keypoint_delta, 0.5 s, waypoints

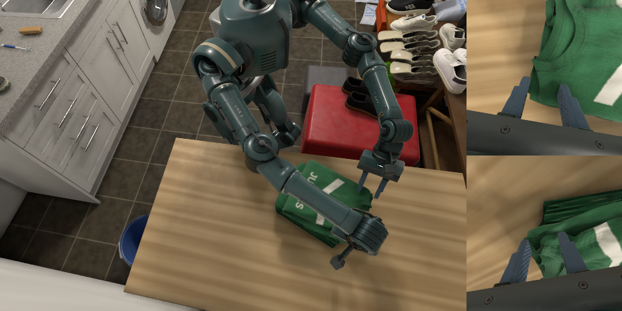R 263 817 172, 10 98 18, -85 -1 52, 40. L 355 817 311, -15 87 -48, -85 13 51, 40. Base. Camera 1738, -7 87 48, 100 8 0

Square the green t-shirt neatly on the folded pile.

R497468505514499491499503500 L497466501495502504507499497 B500500500
